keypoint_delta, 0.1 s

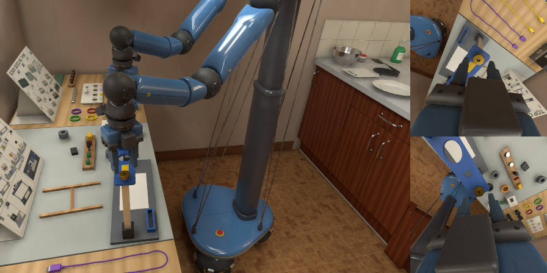R -255 502 1058, 0 100 1, -98 0 19, 44. L -177 523 685, 0 100 0, -78 0 -62, 44. Base. Camera 813, 4 52 85, 100 -8 0

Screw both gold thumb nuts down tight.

R500499501501501508498501488 L500500500 B500500500
